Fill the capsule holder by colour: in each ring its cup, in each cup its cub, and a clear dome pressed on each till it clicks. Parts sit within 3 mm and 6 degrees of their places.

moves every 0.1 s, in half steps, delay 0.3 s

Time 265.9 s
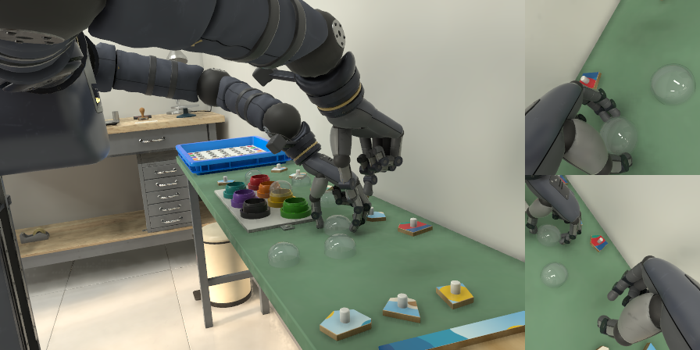C512 R532539396500600500574500567012t515528624i515566625m507544574r490541566l479539560e469479314 L532569445500600500406500534048t515487624i524425626m506424626r490460565l478461559e471502524

Lr500500497l500500498
Li499506499r500500497l500500498
hold
L500498500r500499497l500499498
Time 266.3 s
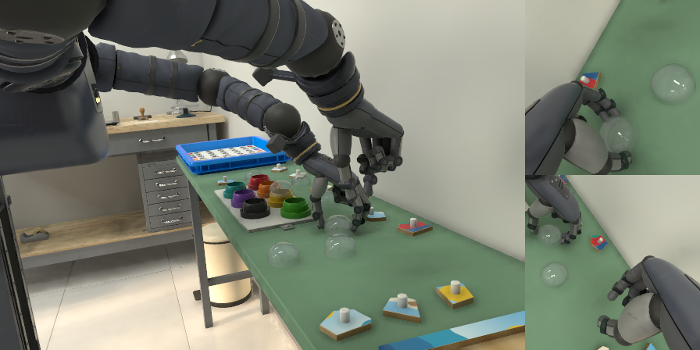C512 R532539396500600500574500567012t515528624i515566625m507544574r490541566l479539560e469479314 L532568445500600500406500534046t515486625i524426625m506424625r490460561l479460556e471502524

L500492500
L495480504500502500500e501482508
L488464513500504500500t501488498r499499499l500499498e498468523
L475448526500508500500
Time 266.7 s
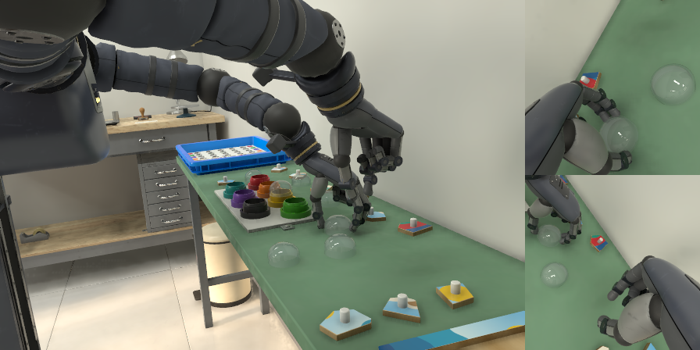C512 R532539396500600500574500567012t515528624i515566625m507544574r490541566l479539560e469479314 L532568445500600500406500534046t515486625i524426625m506424625r490459558l479460553e471502524

L463440539500512500500
L453438552500516500500r500499499
L445442559500518500500
L440456563500518500500
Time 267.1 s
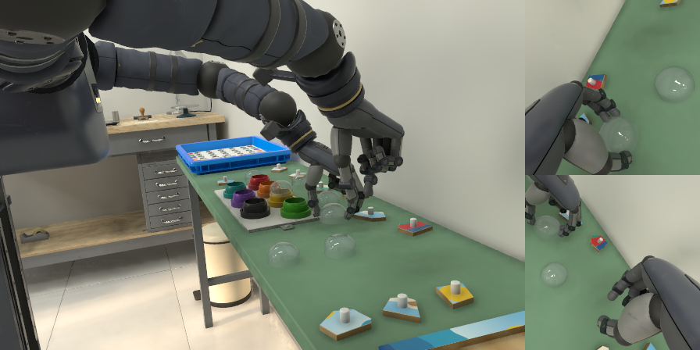C512 R532539396500600500574500567012t515528624i515566625m507544574r490541566l479539560e469479314 L528560449500600500408500538046t516486624i524426625m506424625r490458557l478458551e469495532

L438474566500520503500e441472578
Re500496500 L434488571500522503500e433476575
L432496574502522501500e426480572
L430500575500522500500
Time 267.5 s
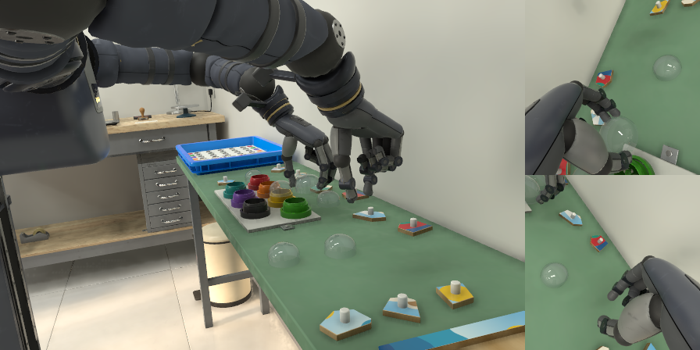C512 R532539396500600500574500567012t515528624i515566625m507544574r490541566l479539560e469480314 L516549462501600500413501550046t516486624i524426625m506424625r490458556l478458551e458488549

L430502575499522502500
L432504574499522502500
L434510571502522501500
L440520563502518501500
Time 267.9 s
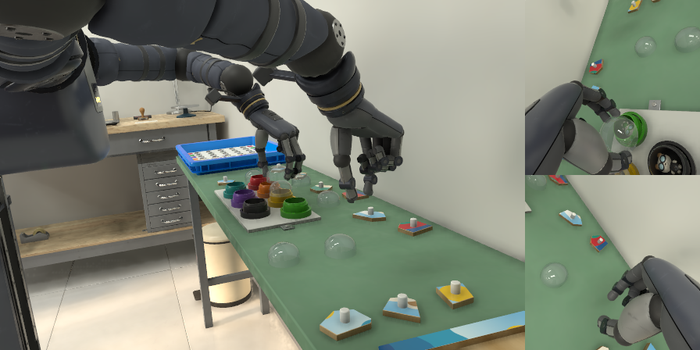C512 R532539396500600500574500567012t515528624i515566625m507544574r490541566l479539560e469479314 L502548478501600500423501563046t516486624i524426625m506424625r490458556l478458551e441485564

L450534553499516502500
L464538538499512502500
L482530521502506501500
L494516508
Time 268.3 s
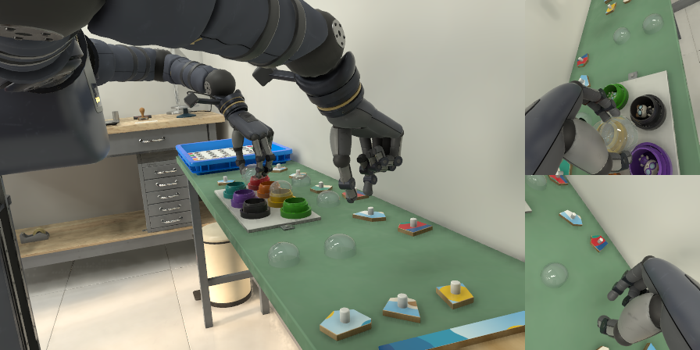C512 R532539396500600500574500567012t515528624i515566625m507544574r490541566l479539560e469479314 L489551492501600500433501574046t516486624i524426625m506424625r490458556l478458551e423485572

L499506502
hold
L500500500
Le502492501
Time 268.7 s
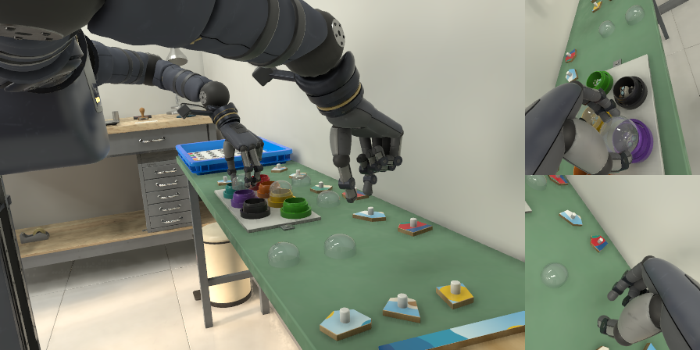C512 R532539396500600500574500567012t515528624i515566625m507544574r490541566l479539560e469479314 L485556497500600500436500577046t516486624i524426625m506424625r490458556l478458551e419487573

hold
hold
hold
hold
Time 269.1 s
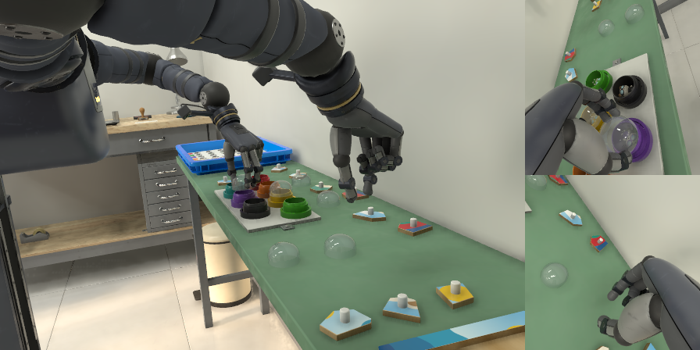C512 R532539396500600500574500567012t515528624i515566625m507544574r490541566l479539560e469478314 L485556497500600500436500577046t516486624i524426625m506424625r490458556l478458551e420486573

L500504500
L498508499
L497510500
L497510500
L500508500
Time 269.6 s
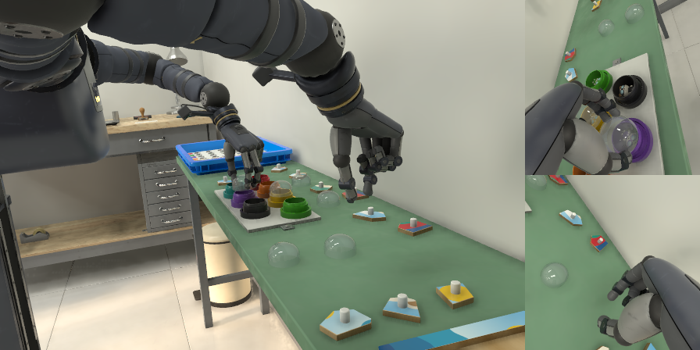C512 R532539396500600500574500567012t515528624i515566625m507544574r490541566l479539560e470478314 L485557497500600500436500577046t516486624i524426625m506424625r490458556l478458551e420486573

L500506500t500491499i500504499m500505499r500499500
Lt500497500i500501500m500502500r500499500
Lt500501500i500499500m500499500r500501500
Lt500502500i500498500m500498500r500501500
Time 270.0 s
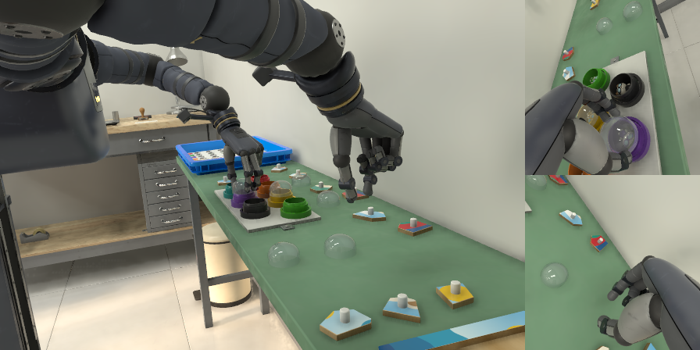C512 R532539396500600500574500567012t515528624i515566625m507544574r490541566l479539560e470478314 L485559497500600500436500577046t516486624i524426625m506424625r490458556l478458551e420487573

Lt500503500i500497500m500497500
Lt500504500i500496500m500496500
Li500493500m500494500r500500503l500501504
Lt500501500r500501504l500501503
Lr500501507l501502506
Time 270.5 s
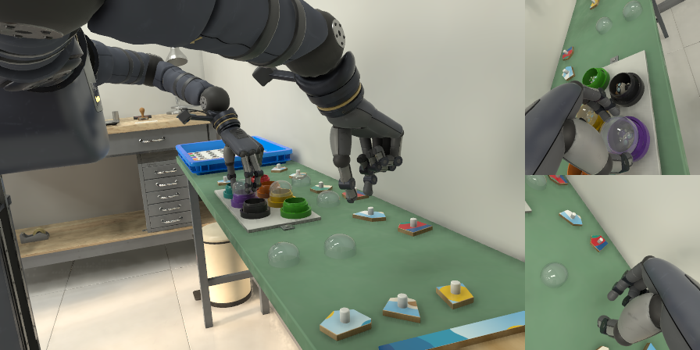C512 R532539396500600500574500567012t515528624i515566625m507544574r490541566l479539560e470478314 L485559497500600500436500577052t515489624i524423625m506421625r490458556l478458551e420487573

Ll500500503
Lt500499500r500501504l500500503
Lr500500502l500500502
Lr500500502
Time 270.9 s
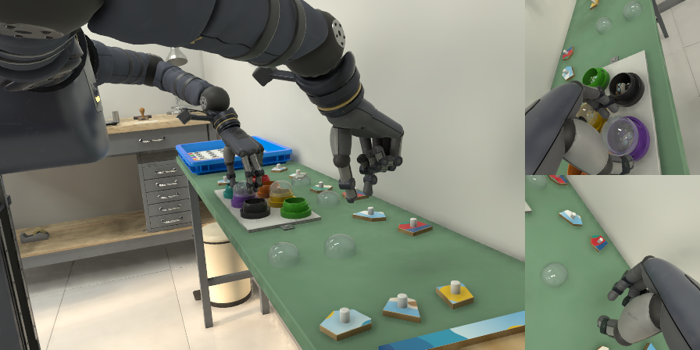C512 R532539396500600500574500567012t515528624i515566625m507544574r490541566l479539560e469478314 L485559497500600500436500577060t515491624i524416625m506416625r490459562l478460556e420487573

hold
Ll501500501
hold
L503502500
L503504500t500496500i500505500m500504500l500501501
L501504498t500495500m500505500
Lt500495500i500505500m500505500
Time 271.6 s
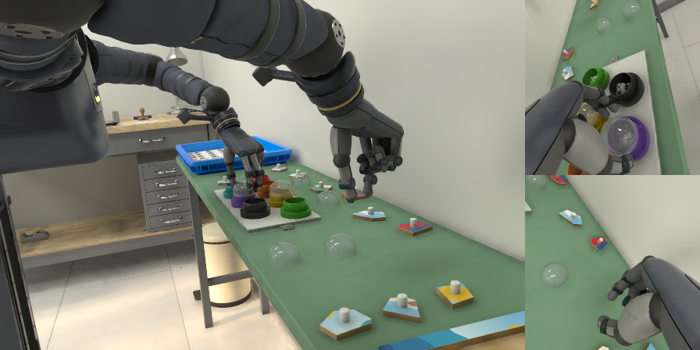C512 R532539396500600500574500567012t515528624i515566625m507544574r490541566l479539560e470478314 L485559497500600500436500577059t515490624i524416625m506416625r490460566l479460559e420487573

Lt500496500i500505500m500505500
Lt500501500i500505500m500505500
Li500505500m500501500
Lt500495500i499501500m500501500l500500499
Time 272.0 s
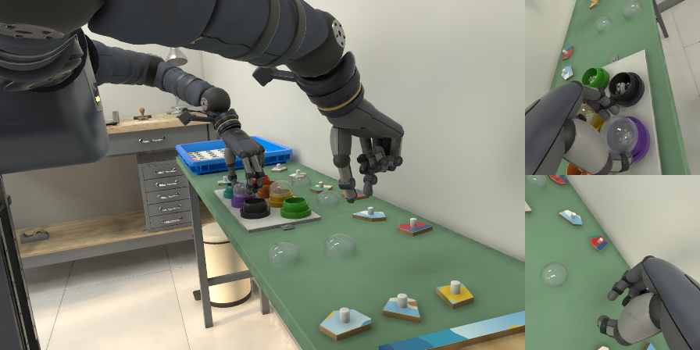C512 R532539396500600500574500567012t515528624i515566625m507544574r490541566l479539560e470478314 L485560496500600500436500577050t515486624i524422625m506421625r490460566l479461560e421487573

Lt501485499i499502500m500504499r500500498l501499498
Lt501479497i499506499m500508498r500500497l501500497
Li499508498m500509497r500500497l501500497
Lt501480496i499511498m500512497r500500497
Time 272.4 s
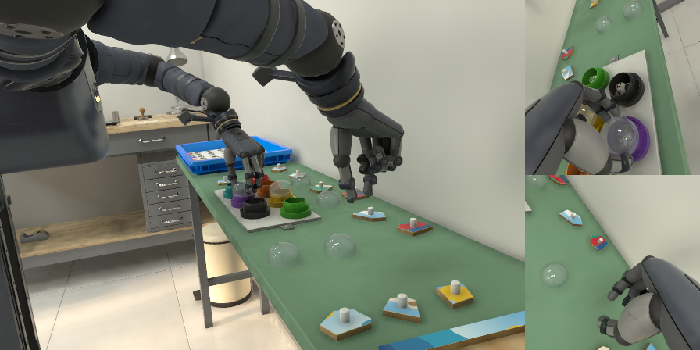C512 R532539396500600500574500567012t515528624i515566625m507544574r490541566l479539560e470478314 L485560496500600500436500577048t515487625i524425625m506423626r490460566l479461559e421487573

L500506500r500500497l501500497
L500510500r500500497
L499514502r500500497l500500498
L499520502i499509499m500510498r500499497l500500498
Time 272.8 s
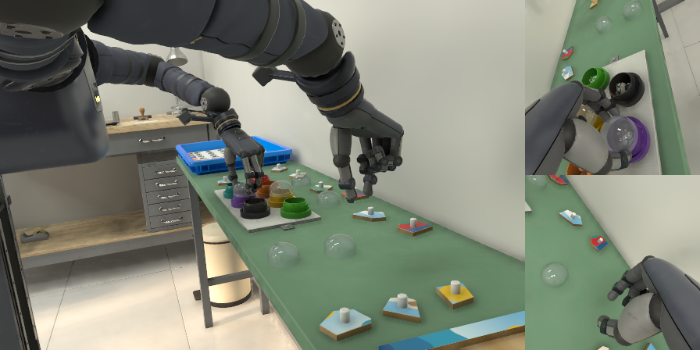C512 R532539396500600500574500567012t515528624i515566625m507544574r490541566l479539560e470478314 L485560496500600500436500577045t516484624i524425625m506424625r490460561l479461556e421487573

L500524503
L500526503
Lr499499498l500499499
L499520504
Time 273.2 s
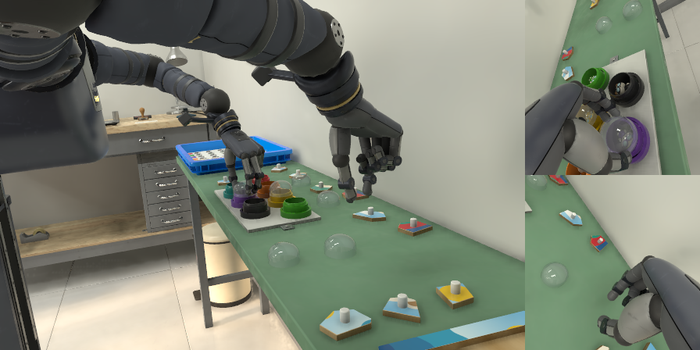C512 R532539396500600500574500567012t515528624i515566625m507544574r490541566l479539560e470478314 L485561496501600500436500577046t515486624i524426625m507424625r491459558l479461553e421488573

L499512504
L499504504r500498499l500499499
L500498503
L499492502
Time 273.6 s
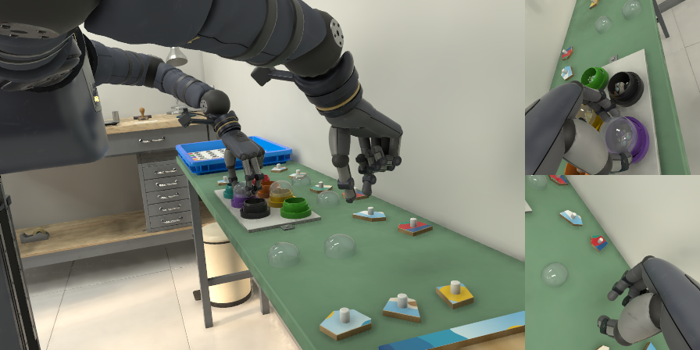C512 R532539396500600500574500567012t515528624i515566625m507544574r490541566l479539560e470478314 L485561496501600500436500577046t515486624i524426625m507425625r490458556l479460552e421488573

L499488502i499510498m499510497l500499500
L499486502
L500492500
hold
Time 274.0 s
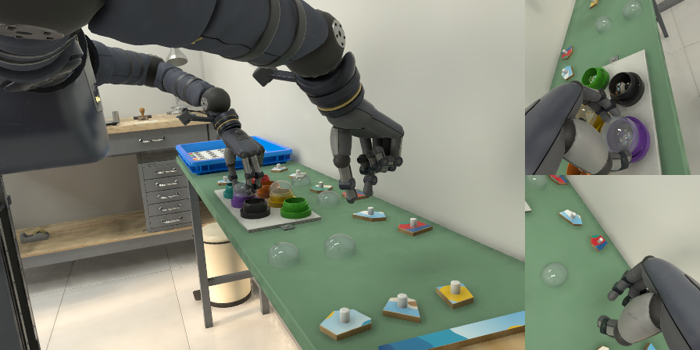C512 R532539396500600500574500567012t515528624i515566625m507544574r490541566l479539560e469479314 L485559497500600500436500577045t516485624i524425626m506424625r490457556l478459551e420487573

hold
hold
L500502500
L498506499
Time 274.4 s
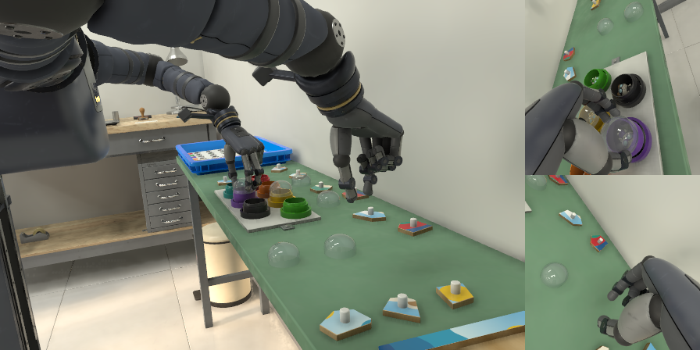C512 R532539396500600500574500567012t515528624i515566625m507544574r490541566l479539560e469478314 L485558497500600500436500577045t516485624i524426625m506424625r490457556l478458551e420487573

L498510499
L500512500t500485498i499507499m500508498
Lt500495500i500503500m500503500
Lt500501500i500499500m500499500
L499502502t500502500i500498500m500498500
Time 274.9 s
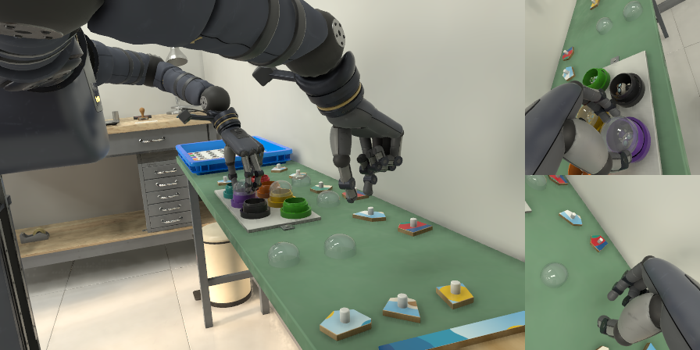C512 R532539396500600500574500567012t515528624i515566625m507544574r490541566l479539560e469478314 L485560496500600500436500577045t516485624i524426625m506424625r490457556l478458551e420488573

Lt500503500i500497500m500497500
Lt500504500i500496500m500496500
Lt500505500i500493500m500494500r500502503l501502502
Lt500502500r500501503l501503503
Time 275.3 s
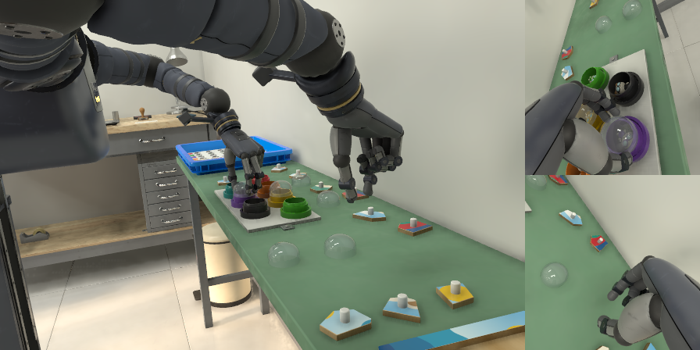C512 R532539396500600500574500567012t515528624i515566625m507544574r490541566l479539560e469478314 L485560497500600500436500577050t515488624i524423626m506422625r490457556l478458551e420488573

Lr500502506l500501504
Lt500499500r500501504l500501503
L500498500
L500492500r500500502l501500502
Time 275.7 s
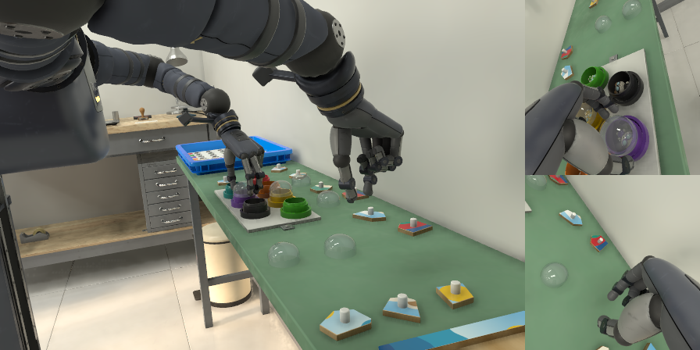C512 R532539396500600500574500567012t515528624i515566625m507544574r490541566l479539560e470478314 L485560497500600500436500577060t515491624i524416626m506416625r490458560l478461554e420488573

L501484498t500502500i500497500m500498500r500500502l501500502
L503468490r500500502
L504454478r500500502l500500502e515480496
L512460451e541484489
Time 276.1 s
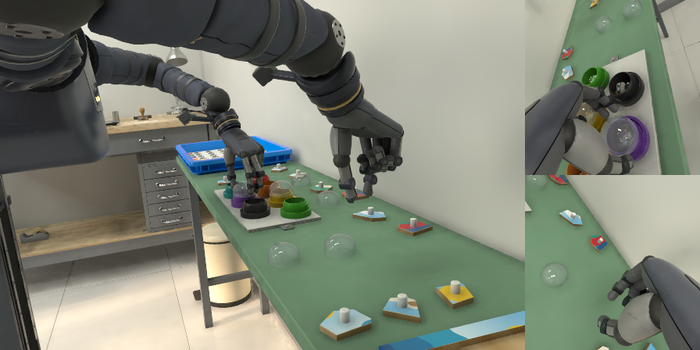C512 R532539396500600500574500567012t515528624i515566625m507544574r490541566l479539560e470478314 L485559497500600500436500577060t515491624i524416626m506416625r490459563l479461557e420487573

L518474426r500500502e568494476
L523488407r500501501l500500501e589504462
L526498399e599510449
L527500395e599516439
